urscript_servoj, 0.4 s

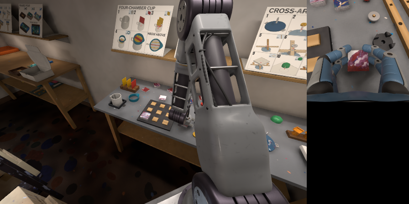R joints 14 45 138 39 -44 93, 699 -224 29, 38 -54 -75, -82 -57 -1, 24, tips 18 -22 144, 18 18 143, -18 33 146, -18 -33 146. Torso joints 445. Base. Head -20 40. Camera 276 161 625, 72 -26 -64, -35 -94 0
servoj([0.2518, 0.7894, 2.4055, 0.6733, -0.7659, 1.6306])
rq_move(206)
set_thumb([0.018, -0.022, 0.144])
set_index([0.018, 0.018, 0.143])
set_middle([-0.018, 0.033, 0.146])
set_ring([-0.018, -0.033, 0.146])
set_torso([0.445])
set_base([0.000, 0.000, 0.0000])
set_head([-0.3529, 0.6987])

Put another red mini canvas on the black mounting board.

servoj([0.2492, 0.7463, 2.4138, 0.6990, -0.7391, 1.5986])
rq_move(153)
set_thumb([0.018, -0.033, 0.146])
set_index([0.018, 0.033, 0.147])
set_middle([-0.018, 0.033, 0.147])
